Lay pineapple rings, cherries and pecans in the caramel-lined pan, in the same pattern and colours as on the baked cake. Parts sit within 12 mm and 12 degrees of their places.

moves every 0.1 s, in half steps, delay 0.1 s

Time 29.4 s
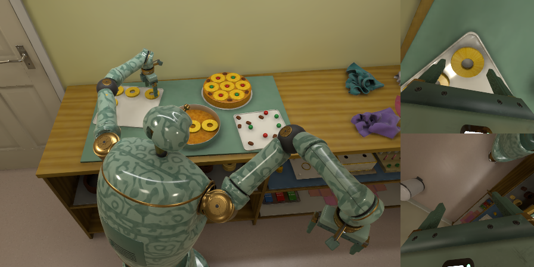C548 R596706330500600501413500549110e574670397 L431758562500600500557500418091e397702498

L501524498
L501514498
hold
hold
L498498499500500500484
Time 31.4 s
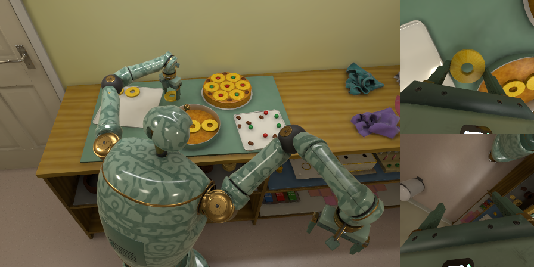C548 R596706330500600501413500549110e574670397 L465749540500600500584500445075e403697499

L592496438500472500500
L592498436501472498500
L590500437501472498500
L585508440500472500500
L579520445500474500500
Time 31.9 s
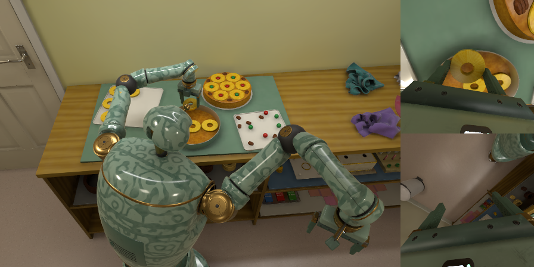C548 R596706330500600501413500549110e574670397 L490749523500600500595500469075e419697499

L551530464501482498500
L521532483499490498500
L504522495
L501510498
L500502500
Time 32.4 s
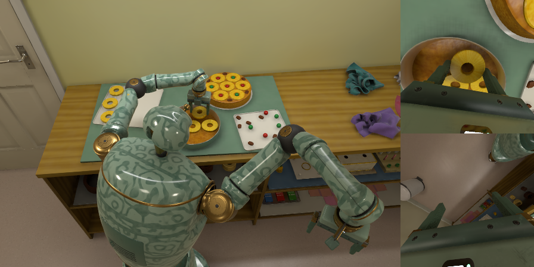C548 R596706330500600501413500549110e574670397 L499756516500600500598500481075e429702499

L500500500
hold
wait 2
L500508500
L503516503
L503522503502500501500
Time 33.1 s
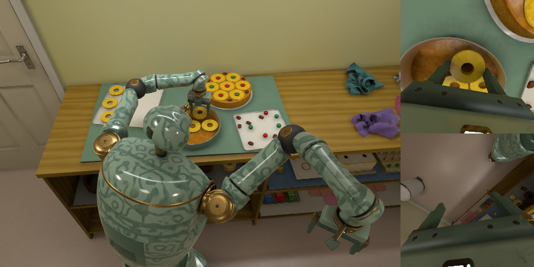C548 R596706330500600501413500549110e574670397 L499757516500600500598500480075e429702499

L502522501
L500518500
L498512499500500500512
hold
hold
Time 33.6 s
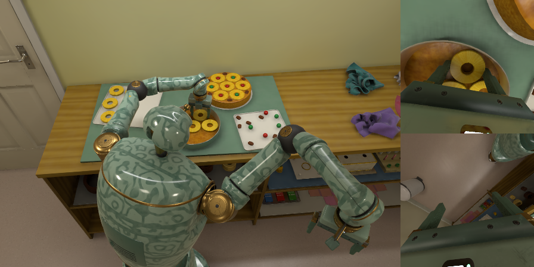C548 R596706330500600501413500549110e574670397 L500762517500600500598500481086e430705499

hold
L501496498
L498480499
L493460502500502500509
L469448514500508500500
L445448528500514500500
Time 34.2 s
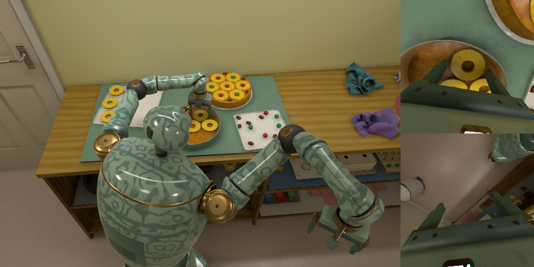C548 R596706330500600501413500549110e574670397 L499758517500600500598500480095e429703499

L423464539500518500500
L413482545500520500500
L409492546498520499500
L407496545499520502500
L409498546499520502500
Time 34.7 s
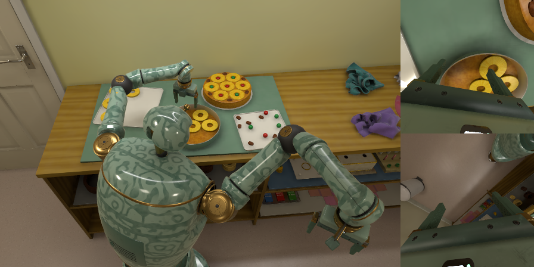C548 R596706330500600501413500549110e574670397 L479750528501600500593499464096e412698500

L408498547500520500500
L408498547500518500500
L409498546499518502500
L409498546499520502500
L409498546500520500500
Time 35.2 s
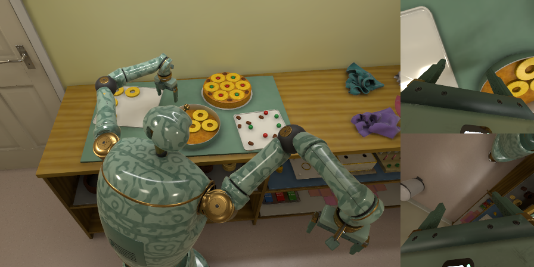C548 R596706330500600501413500549110e574670397 L454750540500600500585500447096e396698497

L409498546500520500500
L409498546502520501500
L408498547501520502500
L408498547499520502500
L409500546500520500500
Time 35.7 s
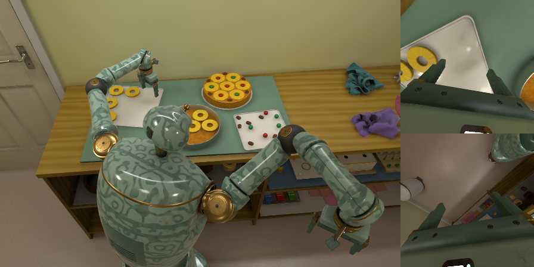C548 R596706330500600501413500549110e574670397 L429750553500600500573500432096e386698494

L409502546502520501500
L413508545502520501500
L425514540500518500500
L449524526499512502500
L476528512501508502500
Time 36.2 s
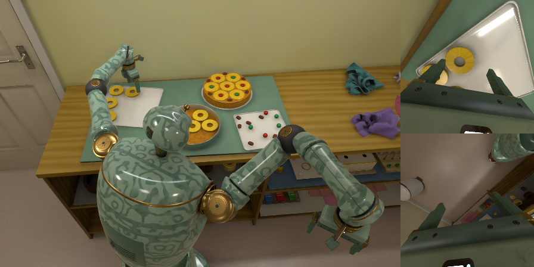C548 R596706330500600501413500549110e574670397 L405752565501600500560499420096e387700495

L495520503
L500508500
L500504500
hold
hold
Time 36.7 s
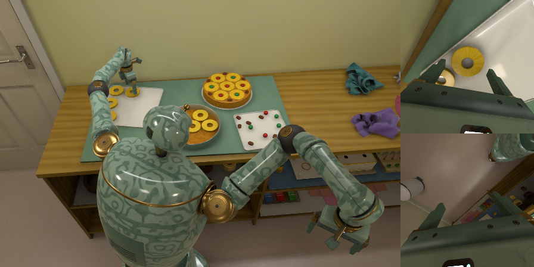C548 R596706330500600501413500549110e574670397 L402757567500600500557500418096e387703496

hold
hold
L501512498500500500494
L501524498
L501528498
L501522498
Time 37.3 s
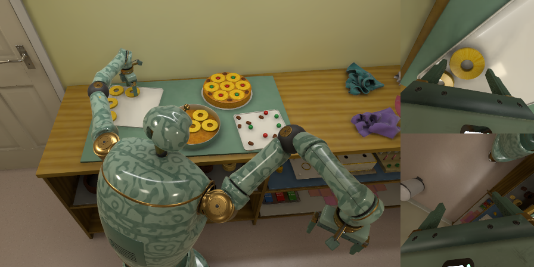C548 R596706330500600501413500549110e574670397 L402760567500600500557500418090e387704496

L498512499
hold
hold
L501498498500500500484
hold
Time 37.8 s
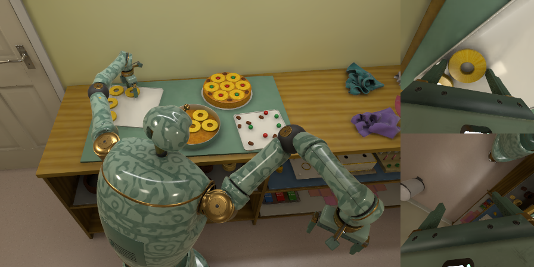C548 R596706330500600501413500549110e574670397 L402763567500600500557500418090e387705496

hold
hold
L500496500
L501476498
L505456495500502500500
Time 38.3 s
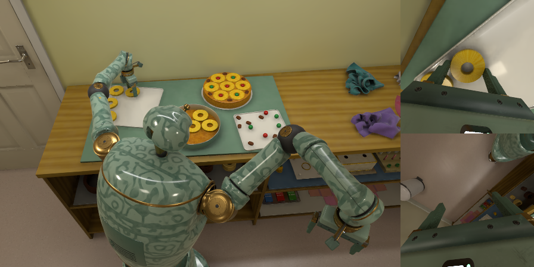C548 R596706330500600501413500549110e574670397 L403762567500600500557500418076e387705496

L526444482500516500500
L549446466500530500500
L565460453500536500500
L574476448498538499500
L579488445498538499500
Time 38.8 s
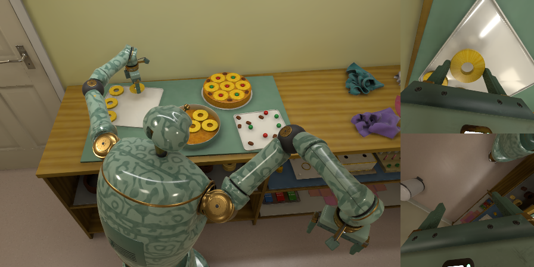C548 R596706330500600501413500549110e574670397 L414750559500600501538501407076e383699493

L582494444499538498500
L580496443499538498500
L580496443498538499500e512486501
L582496444500538500500
L580496443498538499500
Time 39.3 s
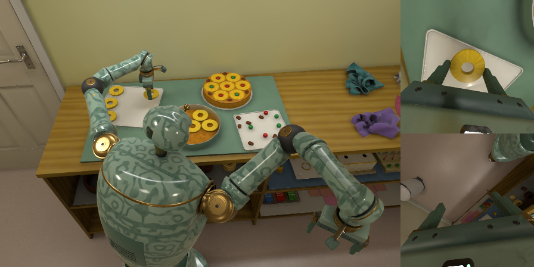C548 R596706330500600501413500549110e574670397 L436748544500600500502500400076e384696493

L580496443498538499500
L579496445499538498500
L579496445499538498500
L580496443500536500500
L580498443500536500500
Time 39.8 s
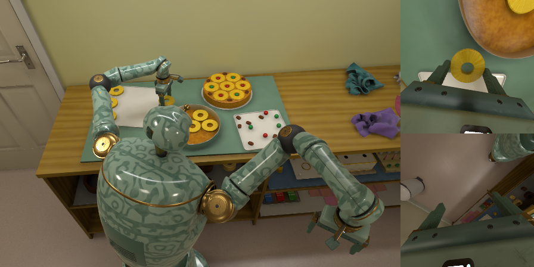C548 R596706330500600501413500549110e574670397 L458748529500600500467500406076e392693495

L579502445498538499500
L574514448499538498500
L567526452501534498500
L541532470500524500500
L516534488498514499500
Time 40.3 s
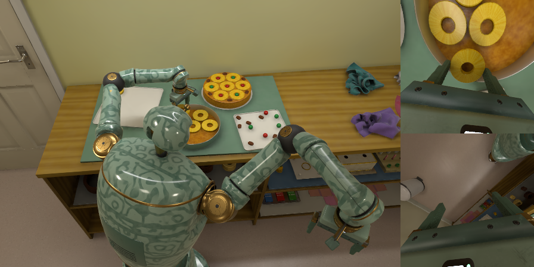C548 R596706330500600501413500549110e574670397 L478752515500600500438500422076e406693498

L503524497499506498500
L499512498
hold
L500500500500500500500
hold
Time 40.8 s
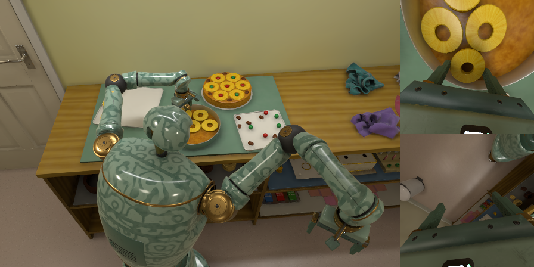C548 R596706330500600501413500549110e574670397 L479756515500600500434500425076e408696499

hold
hold
L497506503
L496514507
L496520507
L497522503
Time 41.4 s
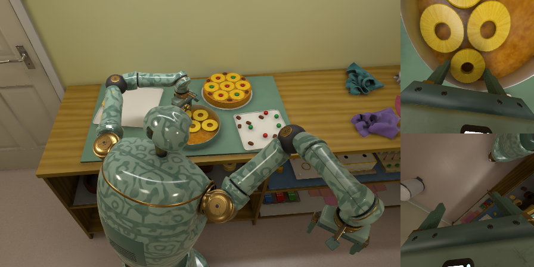C548 R596706330500600501413500549110e574670397 L478759516500600500434500425076e408697499

L498518501
L498512499502500501511
hold
L501500498
hold
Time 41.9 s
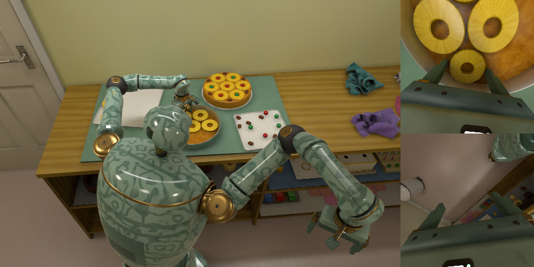C548 R596706330500600501413500549110e574670397 L478762516500600500434500425087e408699500

L500496500
L500476500
L498452499500500500509
L489428501500498500500
L478414506500496500500
L449422513500494500500
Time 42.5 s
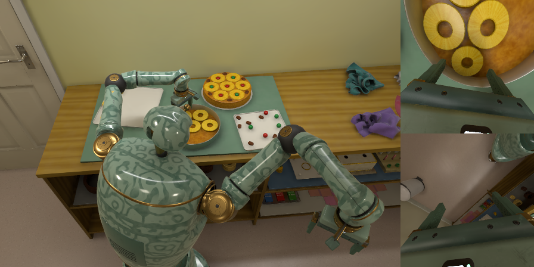C548 R596706330500600501413500549110e574670397 L477753516500600500435500424096e407694498

L422444520500494500500
L404474524498494499500
L398496526499494502500
L395506527499494502500
L395510527499496502500
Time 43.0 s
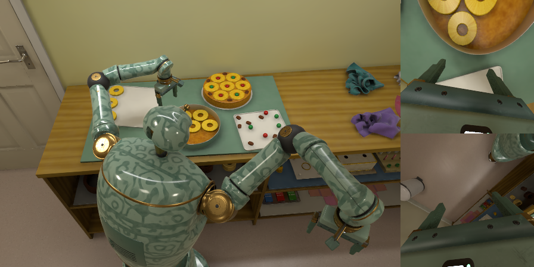C548 R596706330500600501413500549110e574670397 L457741522501600500439500421096e390690493

L398512526499496502500
L396512525499494502500
L395510527500494500500
L395510527500494500500
L395512527501494502500
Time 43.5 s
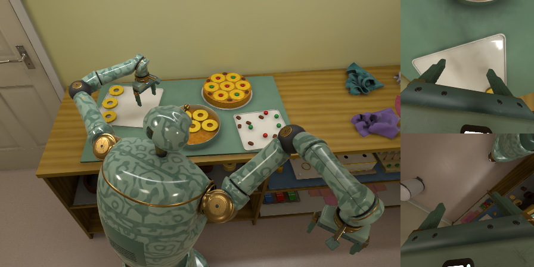C548 R596706330500600501413500549110e574670397 L428744529501600500443500418096e371695486

L397512528501494502500
L395510527499496502500
L395510527499496502500
L397512528501494502500
L397514528501494502500
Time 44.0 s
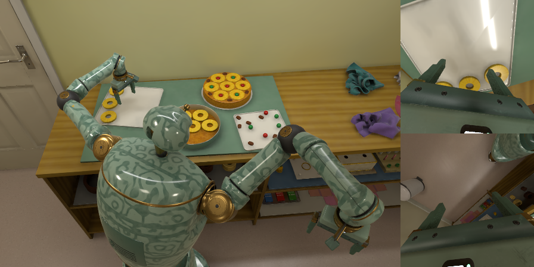C548 R596706330500600501413500549110e574670397 L400747536501600500447500415096e359702478

L399520526499494502500
L409526523499494502500
L439530517
L471532509501498502500
L491522504
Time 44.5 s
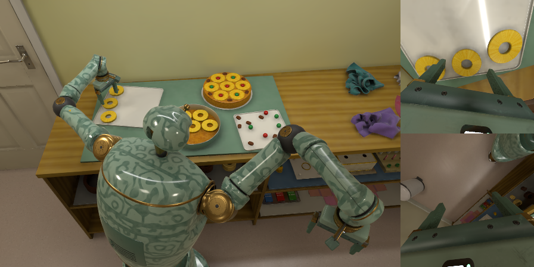C548 R596706330500600501413500549110e574670397 L376753543501600499451500413096e355707474

L496510501
hold
hold
L500500500
hold
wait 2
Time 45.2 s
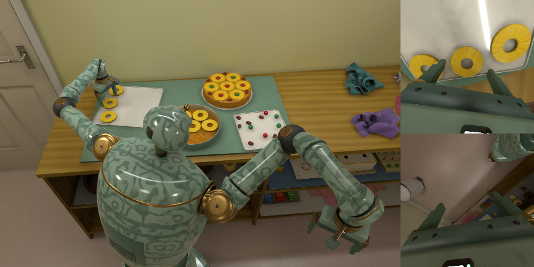C548 R596706330500600501413500549110e574670397 L375757543500600500451500413096e355708474

L500512500500500500494
L500526500
L500530500
L498524499
L499512498
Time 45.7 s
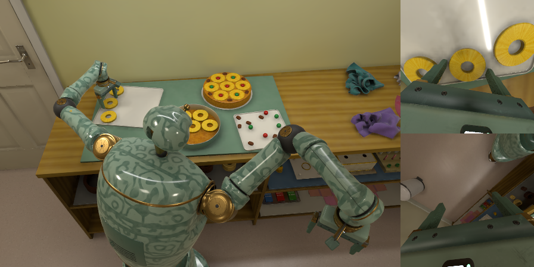C548 R596706330500600501413500549110e574670397 L375762543500600500451500413090e355708474

hold
hold
L500498500501500498484
hold
L500500500500500500500
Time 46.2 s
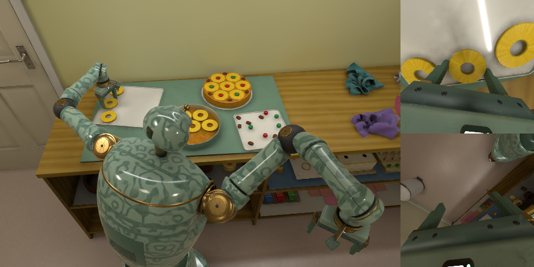C548 R596706330500600501413500549110e574670397 L375763543500600500451500413081e355709474

hold
L501496498
L501476498
L505454497500498500497
L531442484500490500500
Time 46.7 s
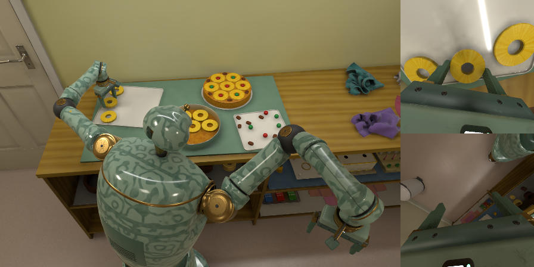C548 R596706330500600501413500549110e574670397 L375760543500600500452500412076e355709474

L562442469500482500500
L582460458500476500500
L594480451500476500500
L599490450500476500500
L599494448500476500500
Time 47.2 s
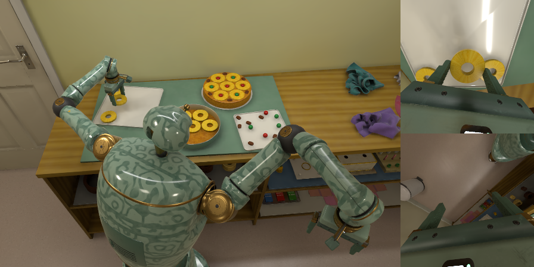C548 R596706330500600501413500549110e574670397 L395749534500600500468500405075e355707474

L599496448500476500500
L599498448499476498500
L601498449499476498500
L601496449499476498500e539478533
L602496447499476498500e547474534
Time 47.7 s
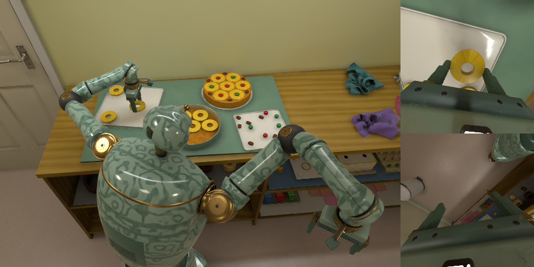C548 R596706330500600501413500549110e574670397 L422748520499600500491500400075e361703480

L600496446501476498500
L599498448501476498500
L601498451499476498500
L601498449498476499500
L602502447500476500500
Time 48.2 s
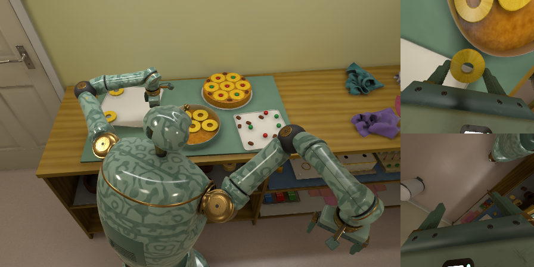C548 R596706330500600501413500549110e574670397 L449747507500600500514500401075e376698490

L595514449501476498500
L584526457499478498500
L554536471499484498500e552512516
L524538488499492498500
L505526495
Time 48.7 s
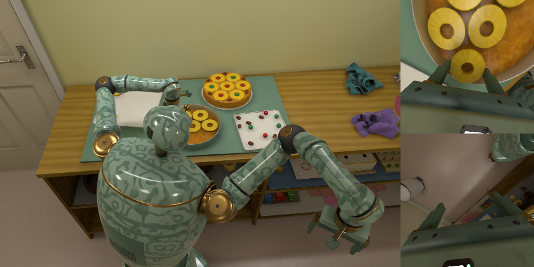C548 R596706330500600501413500549110e574670397 L469753497499600500532501405075e396698497

L501514498
hold
hold
L501500498
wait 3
L496506499
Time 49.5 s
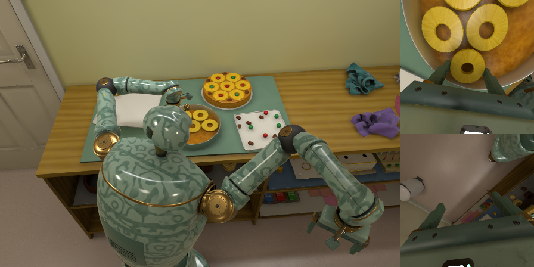C548 R596706330500600501413500549110e574670397 L469756496500600500532500405075e397700498

L494516500
L494522500
L496522499
L499518498
L498512499502498501512
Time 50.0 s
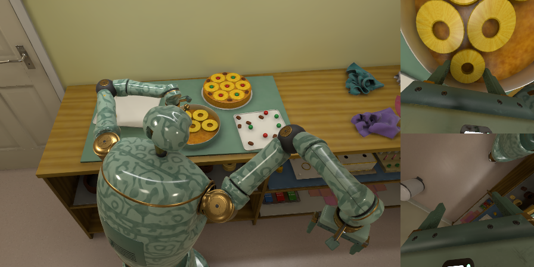C548 R596706330500600501413500549110e574670397 L468761497500600500532500405075e396702498

hold
L501500498
hold
L500496500
L500476500
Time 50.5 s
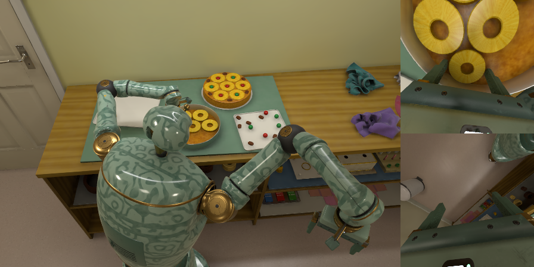C548 R596706330500600501413500549110e574670397 L468762496500600500533501405087e396703498

L498452501500500500509
L490428508
L477414516
L455426535500498500500
L433452554
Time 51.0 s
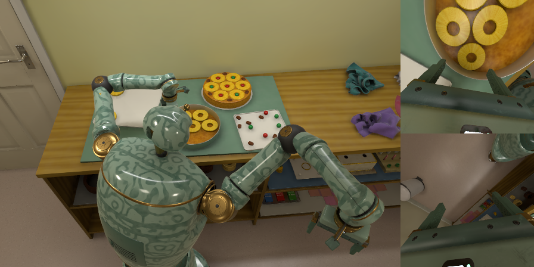C548 R596706330500600501413500549110e574670397 L465746499500600501533501405096e394696496

L420480563500498500500
L416498566
L415506568499498502500
L415508568
L415512568501498502500
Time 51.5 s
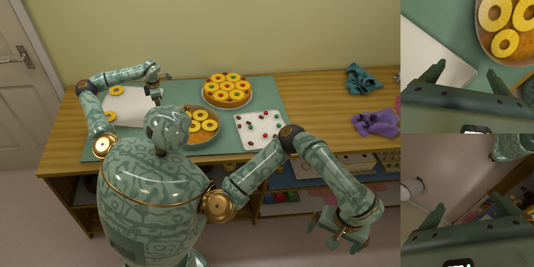C548 R596706330500600501413500549110e574670397 L443743517500600500534500406096e378696490

L415512570
L415510568502498501500
L413510567
L413510567501498502500
L415510570501498502500
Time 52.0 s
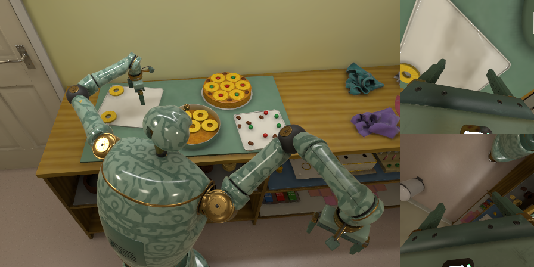C548 R596706330500600501413500549110e574670397 L420745535501600500536500407096e368699485

L415510570501498502500
L415510568501498502500
L415510568501498502500
L415512570501498502500
L417516569501498502500
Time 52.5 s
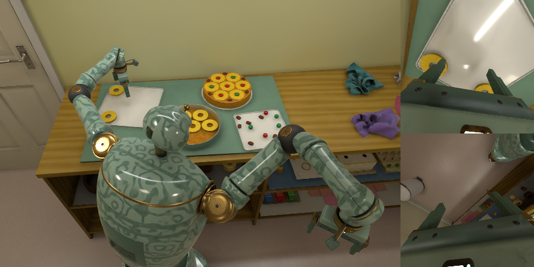C548 R596706330500600501413500549110e574670397 L397748554501600500538499407096e370700486

L423522560
L447526542501498502500
L473528522
L489520511
L495510505
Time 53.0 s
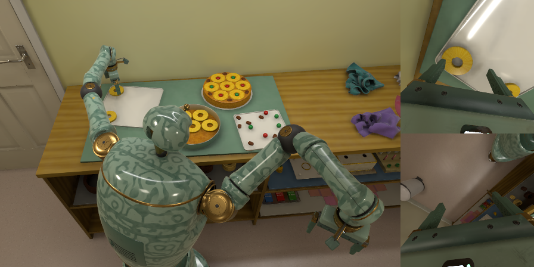C548 R596706330500600501413500549110e574670397 L383754565500600499539499408096e380703493

L498504501
hold
L500500500
hold
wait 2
B501503500
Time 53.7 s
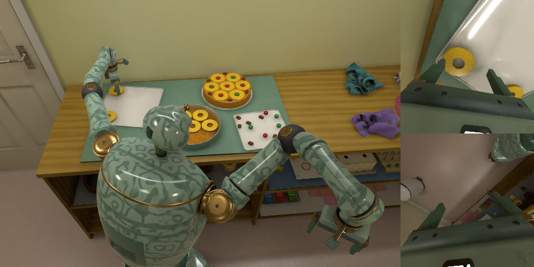C548 R596706330500600501413500549110e574670397 L382755566500600500539500408096e381704493

B504511500
B506517500
B505514500
hold
hold
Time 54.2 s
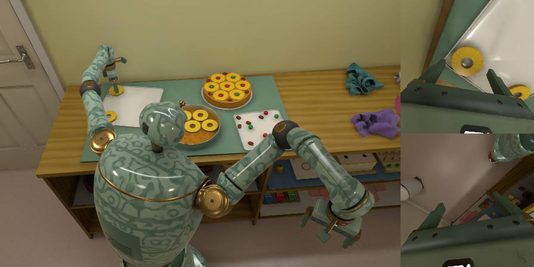C548 R592705335500600501413500549110e570670401 L378756571500600500539500408096e377704498

hold
hold
hold
hold
hold
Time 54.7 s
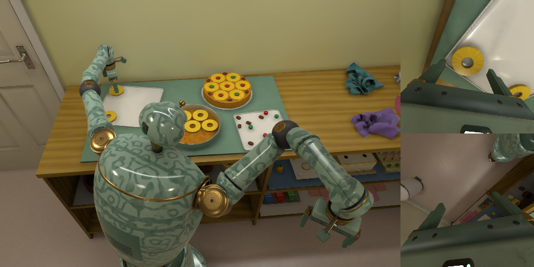C548 R592705335500600501413500549110e570670401 L378756570500600500539500408096e377704498

hold
hold
L495514495500488500494
L492530492500478500500
L493534494501480498500
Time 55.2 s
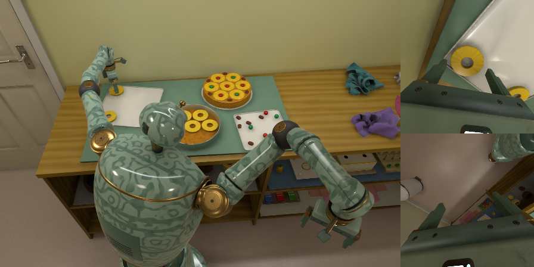C548 R592706334500600501413500549110e570670401 L378758569500600500545500410090e376704497

L499528498501488498500
L500516500
hold
hold
L500498500500500500484
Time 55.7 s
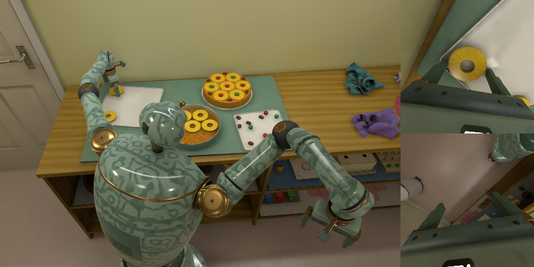C548 R592706334500600501413500549110e570670401 L377763569500600500551500414090e375707497

hold
L501500498
hold
L499496498
L501478498
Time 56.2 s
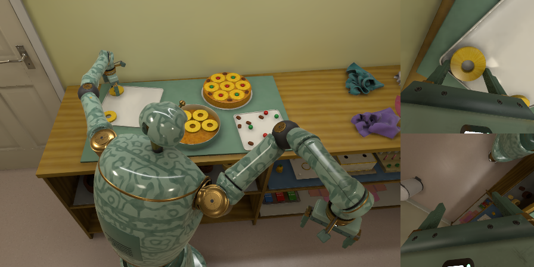C548 R592706334500600501413500549110e570670401 L378763569500600500551500414077e375707497

L504456495500500500497
L525444478500494500500
L547444457500488500500
L564460441500486500500
L574480433500484500500
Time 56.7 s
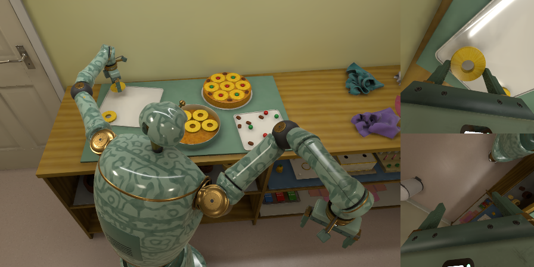C548 R592706334500600501413500549110e570670401 L385751563500600500556500417076e370702493

L580490428500484500500
L580494427498484499500
L581496425499484498500
L580498427499484498500
L580498427499484498500
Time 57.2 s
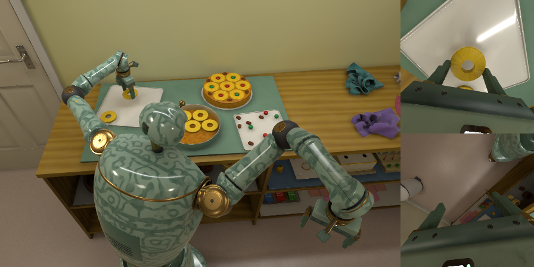C548 R592706334500600501413500549110e570670401 L406749544500600501568501426076e361703488

L580496427498486499500
L580496427498486499500
L580496427499484498500
L580498428499484498500e526488518
L580498428498486499500
